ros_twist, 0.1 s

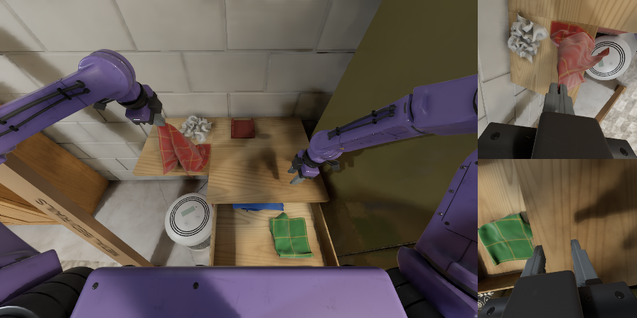R 443 -222 961, 3 20 -98, 100 0 3, 41. L 533 263 1173, 38 0 -93, -93 0 -38, 2. Base. Head 0 54. Camera 123 0 1530, 58 0 -81, 0 -100 0

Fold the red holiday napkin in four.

right_twist: {linear: {x: 0.000, y: 0.000, z: 0.000}, angular: {x: 0.00, y: 0.00, z: 0.00}}
right_gripper: {position: 0.041}
left_twist: {linear: {x: 0.012, y: -0.080, z: 0.122}, angular: {x: 0.00, y: 0.10, z: 0.00}}
left_gripper: {position: 0.000}
cmd_vel: {linear: {x: 0.000, y: 0.000}, angular: {z: 0.00}}
head: {pan: 0.00, tilt: 0.00}
